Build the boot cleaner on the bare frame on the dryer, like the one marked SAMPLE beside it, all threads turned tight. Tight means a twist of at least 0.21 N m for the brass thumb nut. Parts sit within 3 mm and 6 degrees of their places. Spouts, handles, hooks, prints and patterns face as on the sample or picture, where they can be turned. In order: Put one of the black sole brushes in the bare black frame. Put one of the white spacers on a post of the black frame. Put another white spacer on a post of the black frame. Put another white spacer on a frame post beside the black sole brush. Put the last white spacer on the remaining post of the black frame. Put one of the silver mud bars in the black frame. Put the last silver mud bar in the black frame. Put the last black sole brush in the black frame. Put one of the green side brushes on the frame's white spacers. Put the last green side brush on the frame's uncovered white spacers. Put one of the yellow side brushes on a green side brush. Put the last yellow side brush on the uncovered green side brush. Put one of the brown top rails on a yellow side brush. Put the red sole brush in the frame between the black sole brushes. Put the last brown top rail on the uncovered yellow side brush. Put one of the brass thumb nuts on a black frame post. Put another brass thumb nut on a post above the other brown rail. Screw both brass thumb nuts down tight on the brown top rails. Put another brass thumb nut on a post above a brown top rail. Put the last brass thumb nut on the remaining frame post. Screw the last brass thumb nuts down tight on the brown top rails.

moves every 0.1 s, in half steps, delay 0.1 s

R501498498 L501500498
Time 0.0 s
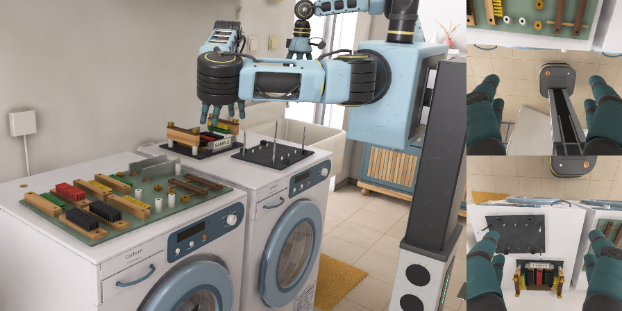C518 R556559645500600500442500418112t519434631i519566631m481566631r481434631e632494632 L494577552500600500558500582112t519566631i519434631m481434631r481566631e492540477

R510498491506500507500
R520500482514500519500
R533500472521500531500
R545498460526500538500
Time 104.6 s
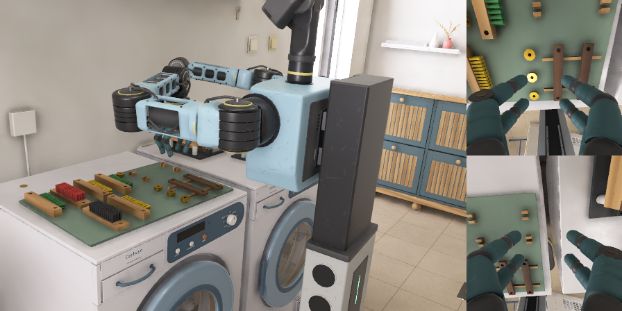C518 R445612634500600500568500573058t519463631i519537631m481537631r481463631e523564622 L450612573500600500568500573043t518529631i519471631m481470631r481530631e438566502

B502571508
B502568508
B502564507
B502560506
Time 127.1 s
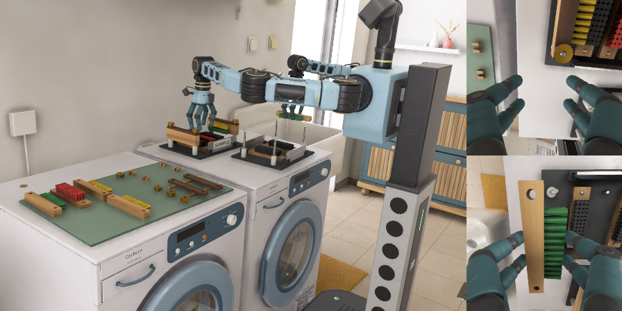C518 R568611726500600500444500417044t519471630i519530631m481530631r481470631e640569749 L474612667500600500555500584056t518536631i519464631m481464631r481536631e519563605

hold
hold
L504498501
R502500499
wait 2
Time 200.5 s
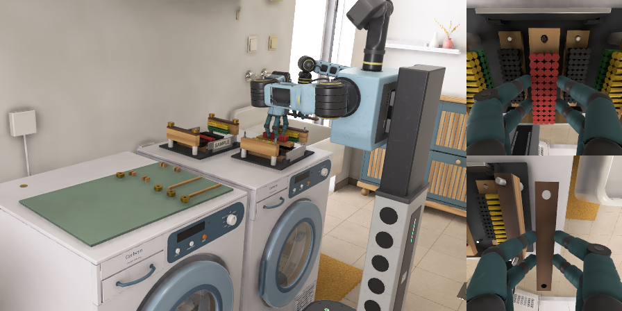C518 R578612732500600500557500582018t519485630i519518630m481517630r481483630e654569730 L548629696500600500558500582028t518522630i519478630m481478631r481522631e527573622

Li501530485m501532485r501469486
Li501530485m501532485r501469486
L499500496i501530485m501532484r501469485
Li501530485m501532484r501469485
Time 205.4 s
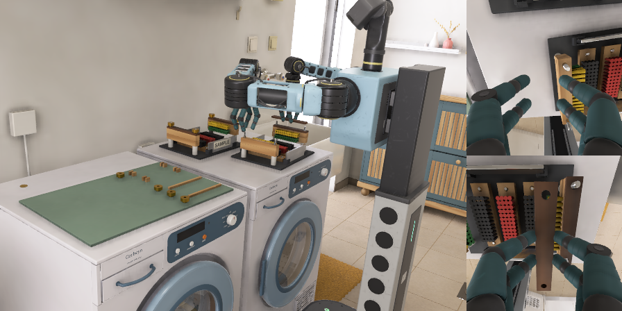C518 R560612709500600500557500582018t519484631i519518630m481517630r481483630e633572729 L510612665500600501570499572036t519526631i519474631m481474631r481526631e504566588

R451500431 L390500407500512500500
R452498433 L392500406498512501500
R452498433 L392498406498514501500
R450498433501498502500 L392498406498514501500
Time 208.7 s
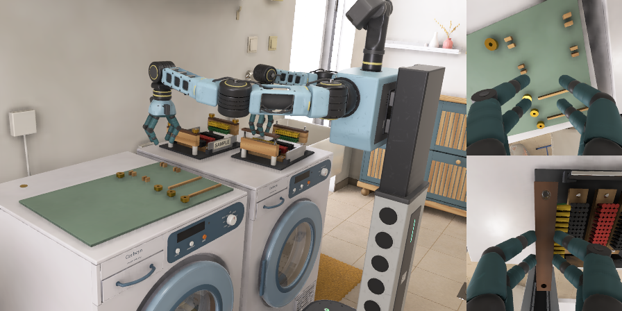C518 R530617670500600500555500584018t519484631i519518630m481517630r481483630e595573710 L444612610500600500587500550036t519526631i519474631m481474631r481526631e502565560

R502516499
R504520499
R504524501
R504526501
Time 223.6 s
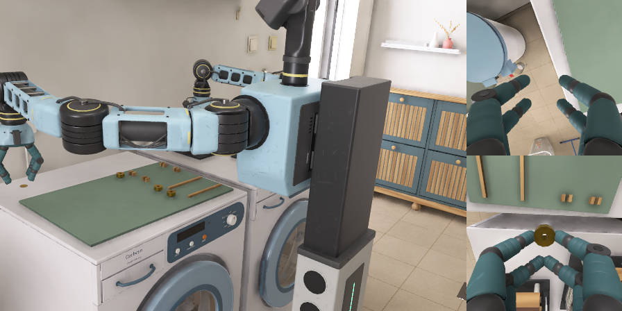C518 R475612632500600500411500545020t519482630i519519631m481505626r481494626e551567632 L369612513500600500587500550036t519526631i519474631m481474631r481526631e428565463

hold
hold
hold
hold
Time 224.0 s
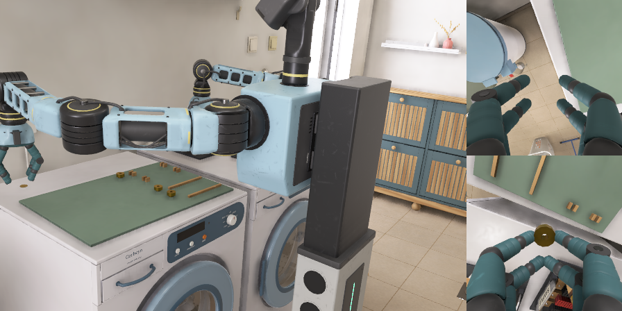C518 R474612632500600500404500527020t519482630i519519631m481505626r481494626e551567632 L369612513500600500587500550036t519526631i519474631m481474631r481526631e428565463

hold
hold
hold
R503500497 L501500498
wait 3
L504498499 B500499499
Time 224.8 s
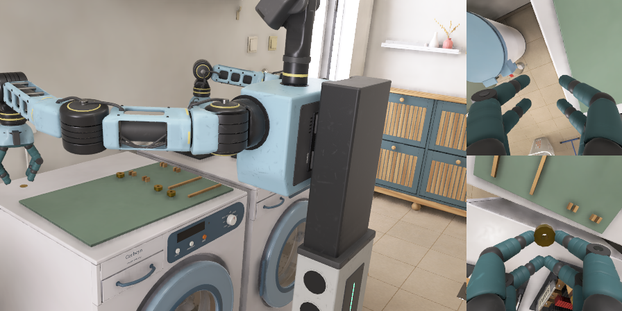C518 R474612632500600500404500527020t519482630i519519631m481505626r481494626e551567632 L369612512500600500587500550036t519526631i519474631m481474631r481526631e428565463

R502498499 B500495491
B499487477
B498477459
B497468445
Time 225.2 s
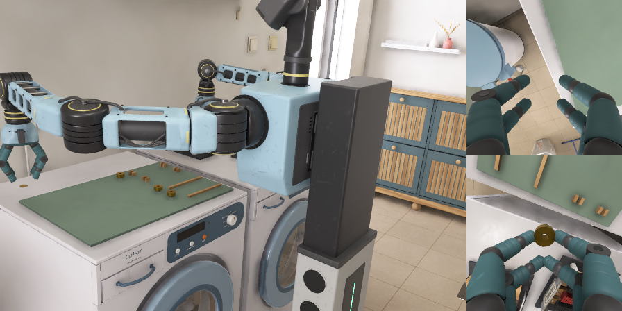C518 R484611639501600500405501533020t519482630i519519631m481505626r481494626e561567635 L372613525501600501590499545036t519526631i519474631m481474631r481526631e429565474

B496462434
B495459429
B495459428
B496462433
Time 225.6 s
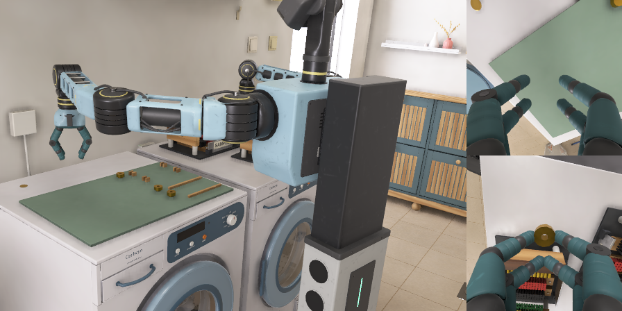C518 R524612661500600500414500551020t519482630i519519631m481505626r481494626e598567641 L392612572500600500597500526036t519526631i519474631m481474631r481526631e436565509

B496467442
B497474455
B498484471
B500494487
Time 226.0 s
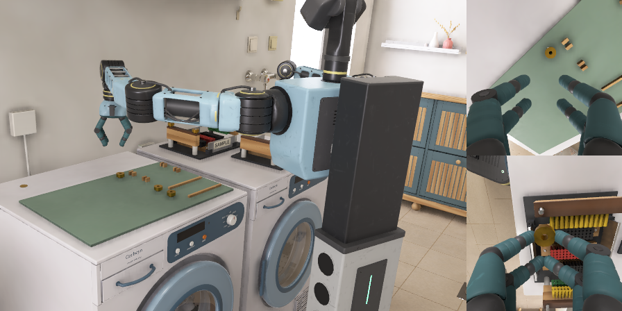C518 R554612671499600499421500562020t519482630i519519631m481505626r481494626e623567641 L411612600500600500599500513036t519526631i519474631m481474631r481526631e445565532

hold
hold
hold
hold
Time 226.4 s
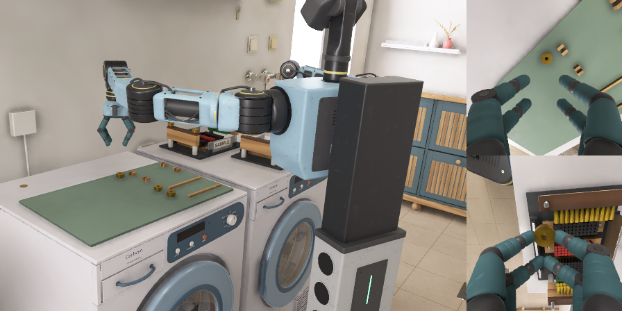C518 R553612670500600500422500562020t519482630i519519631m481505626r481494626e624567640 L409613600500600500599499512036t519526631i519474631m481474631r481526631e445565532

L509498502
L511512503
L512532505
L509560504
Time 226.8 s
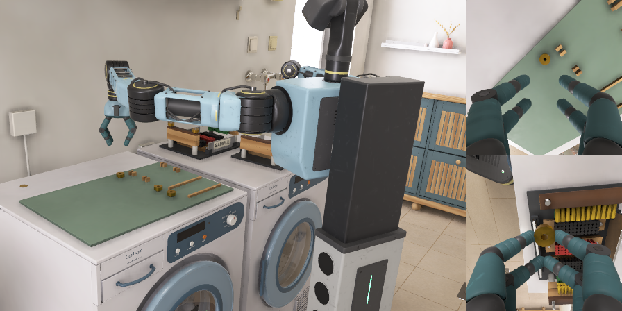C518 R554612670500600500422500562020t519482630i519519631m481505626r481494626e624567640 L411614601500600500599500512036t519526631i519474631m481474631r481526631e445566532

L507580502
L506580500
L506564498
L504538499
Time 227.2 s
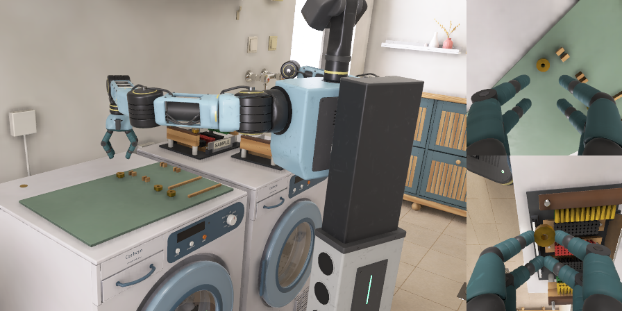C518 R553612670500600500422500562020t519482630i519519631m481505626r481494626e624567640 L412627602500600500599500512036t519526631i519474631m481474631r481526631e445570532

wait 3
Rt500514495i500476489
hold
L501502498
L499508496
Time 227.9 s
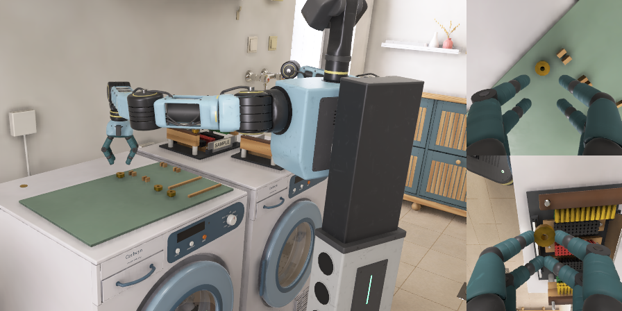C518 R554612670500600500422500562020t519482630i519519631m481505626r481494626e624567640 L412629602500600500599500512036t519526631i519474631m481474631r481526631e446571532

L496522495
L497538497
L499552496
L501560498
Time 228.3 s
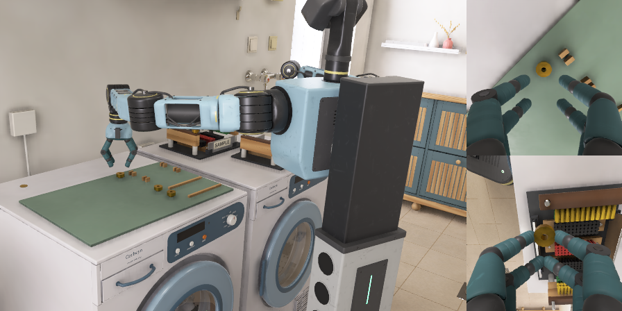C518 R554612670500600500422500562020t519482630i519519631m481505626r481494626e624567640 L411633601500600500599500512036t519526631i519474631m481474631r481526631e446573533

L503554497
L503542497
L501526498
hold
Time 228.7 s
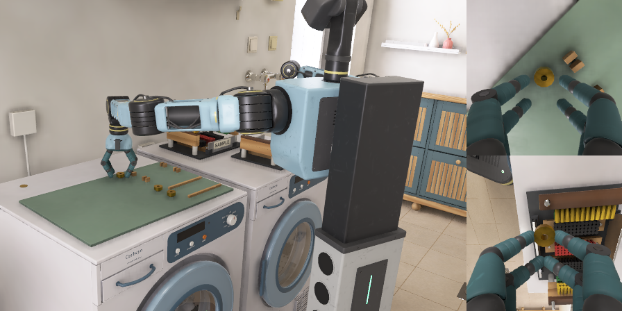C518 R553612670500600500422500562020t519482630i519519631m481505626r481494626e624567640 L411642601500600500599500512036t519526631i519474631m481474631r481526631e447576534

hold
hold
Lt500487500i500512500m500511500r500489500
hold
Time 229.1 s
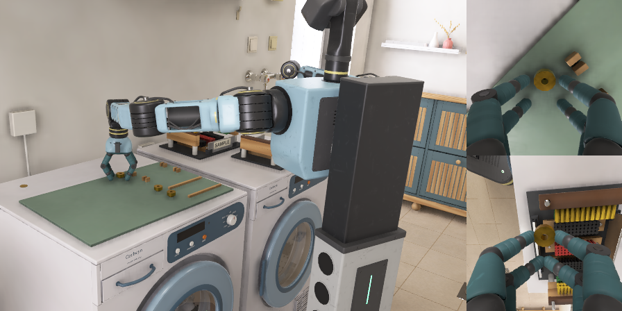C518 R554612670500600500422500562020t519482630i519519631m481505626r481494626e624567640 L411643601500600500599500512026t519520632i519478632m481478631r481522631e447576534

Lt500488499i500512499m500512500r500489500
Lt500497498i500506498m500502499r500498499
Lt500492496i500515494m500508496r500492496
Lt500487493i500524489m500515492r500485492
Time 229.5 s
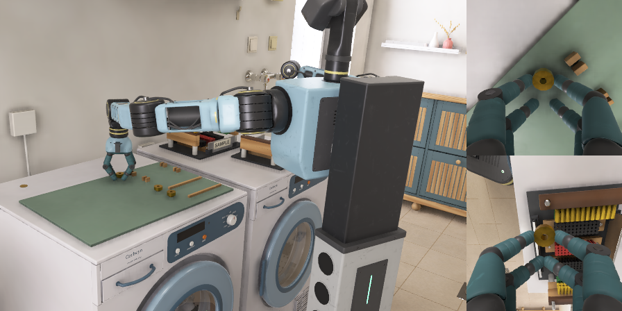C518 R554612670500600500422500562020t519482630i519519631m481505626r481494626e624567640 L411643601500600500599500512023t519519631i519479632m481486630r481515630e447576534

Lt500485493i500524489m500516492r500484492
Lt500483494i500525489m500512495r500488495
Lt500488497i500518493m500502500r500498500
Lt500492498i500512496m500496502r500504502
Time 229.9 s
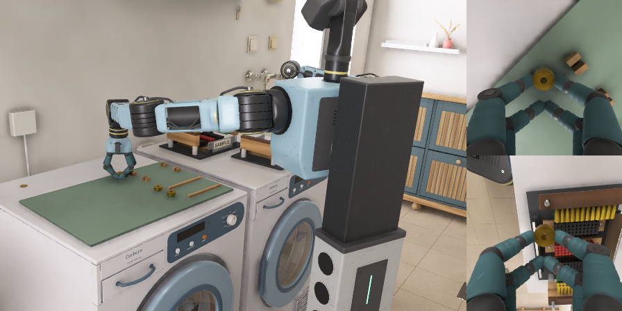C518 R554612670500600500422500562020t519482630i519519631m481505626r481494626e624567640 L411643601500600500599500512022t519518631i519481631m481494627r481507627e447576534

Lt500492498
hold
Li500513496
L504486499
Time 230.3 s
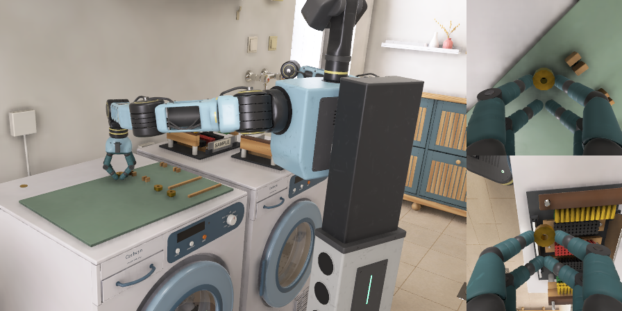C518 R554612670500600500422500562020t519482630i519519631m481505626r481494626e624567640 L411643601500600500599500512022t519518631i519480631m481491628r481509628e447576534

L504468499
L503440497
L504414499
L516396504500494500500
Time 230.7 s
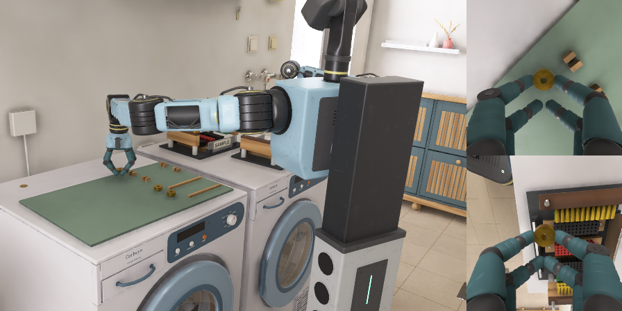C518 R553612670500600500422500562020t519482630i519519631m481505626r481494626e624567640 L411635601500600500599500512022t519518631i519480631m481491628r481510628e446574533

R504498499 L532388511500488500500i500515495m500501500r500499500
R504498501 L559394523500478500500t500490497i500517494m500504499r500496499
R505498503 L582402533500470500500t500488496i500519493m500506498r500494498
R507498504 L604424543500462500500t500487495i500521492m500507497r500493497
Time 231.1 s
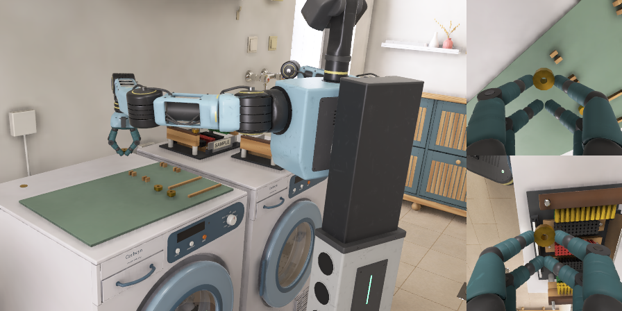C518 R554612671500600500422500562020t519482630i519519631m481505626r481494626e624567640 L420617605500600501597500524022t519518631i519480631m481493627r481507627e445568532

R507500504 L618446547499456498500t500485494i500524490m500507496r500493496
R507500504500498500500 L625470551499454498500t500484494i500526489m500509496r500491496
R507500504 L628484553499452498500m500508496
R507498504 L628494553500452500500
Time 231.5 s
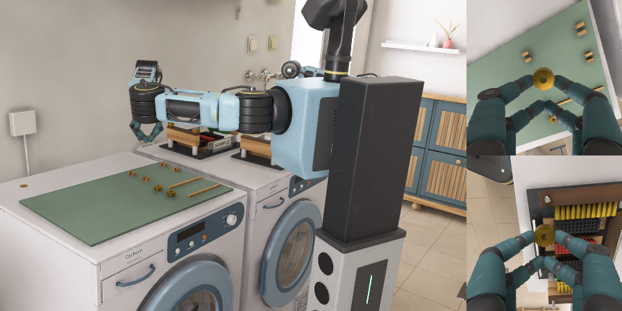C518 R555612672500600500421500562020t519482630i519519631m481505626r481494626e624567640 L439612614500600500588500548021t519517631i519480631m481494627r481506627e447567537

R507498504 L628498553500452500500r500492496
R507498504 L629498552500452500500
R507498504 L629498552499452498500e533500565
R507498504 L629498552499452498500e538494568
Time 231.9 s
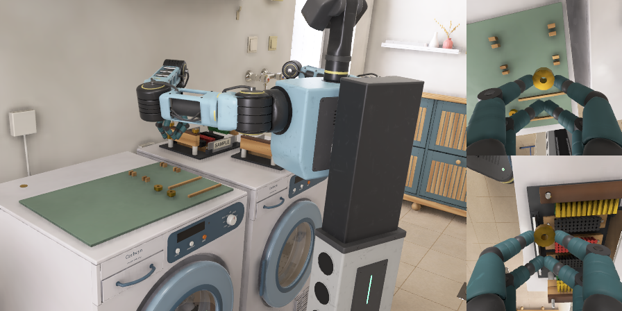C518 R555612672500600500421500561020t519482630i519519631m481505626r481494626e625567640 L457612622499600500574501567021t519517631i519480631m481494627r481506627e451567546

R507498504 L628498553501450498500e543494569
R507498502500498500500 L628498553502450499500e549498569
R505498503 L627498551502452499500
R505498503 L625498551502452499500
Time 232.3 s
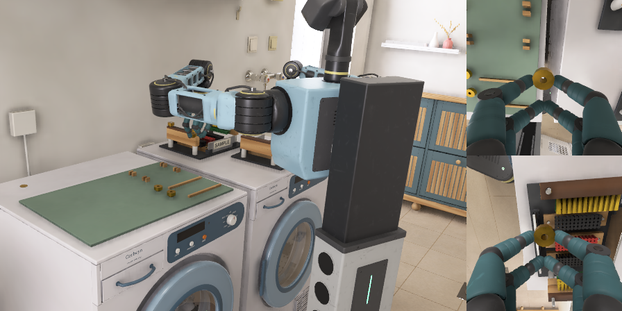C518 R556612673500600500421500561020t519482630i519519631m481505626r481494626e625567640 L478612631500600500553500585021t519517631i519480631m481494627r481506627e458566557

R505500503 L620500549500454500500
R505500503 L599500540500462500500
L573498529500468500500
L542498515502460499500
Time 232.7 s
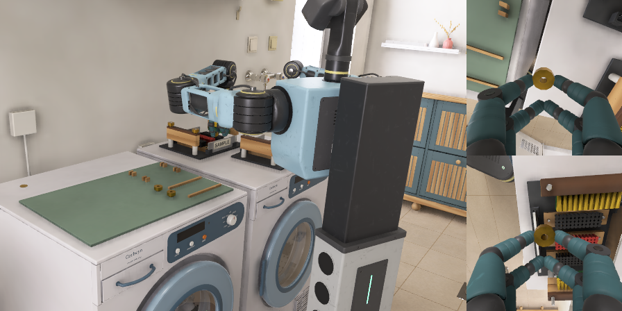C518 R557612674500600499421501561020t519482630i519519631m481505626r481494626e625567640 L495612638499600499533501595021t519517631i519480631m481494627r481506627e468566567

L520498505502442499500
L506498498502414499500
L501498496502392499500
L499498496502378499500
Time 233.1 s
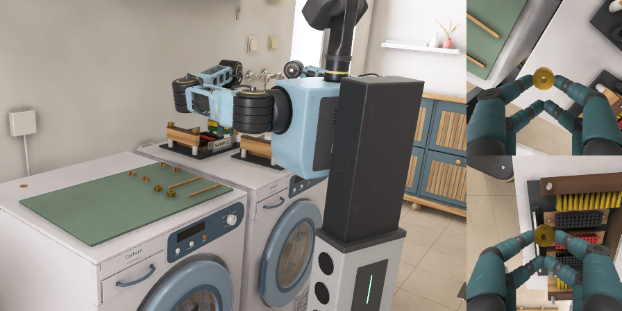C518 R557612674500600500421500561020t519482630i519519631m481505626r481494626e625567640 L497612639500600500492500600021t519517631i519480631m481494627r481506627e469566569

L499498496500372500500
L499500498500370500500
L499500498500368500500
L499500496500368500500
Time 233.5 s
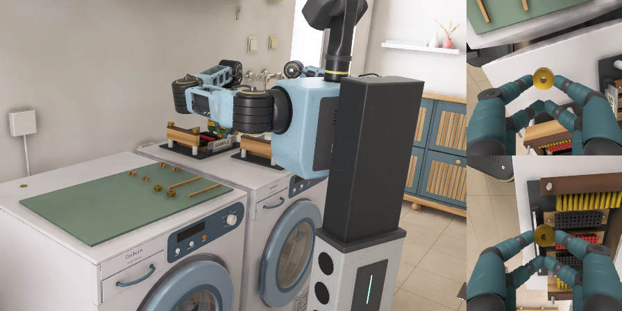C518 R557612674500600499421500561020t519482630i519519631m481505626r481494626e625567640 L497612639500600500423500563021t519517631i519480631m481494627r481506627e469567569

L499498496500368500500
L499498496500368500500
L501498498500368500500
L501498498500368500500
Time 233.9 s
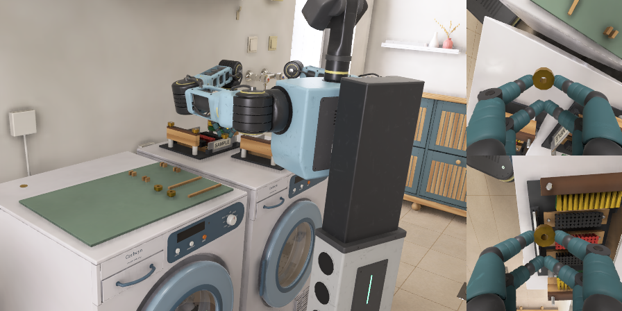C518 R557612674500600499421500561020t519482630i519519631m481505626r481494626e625567640 L497612639500600500400500504021t519517631i519480631m481494627r481506627e470568569

L501498498500372500500
L499498496500384500500
L499500496500404500500
L499498496500438500500
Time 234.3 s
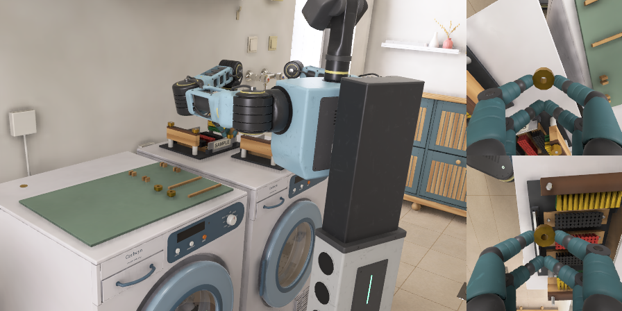C518 R557612674500600499421500561020t519482630i519519631m481505626r481494626e625567640 L498612639500600499419499442021t519517631i519480631m481494627r481506627e470568569

L499498496500468500500
hold
L499498496502496499500
hold
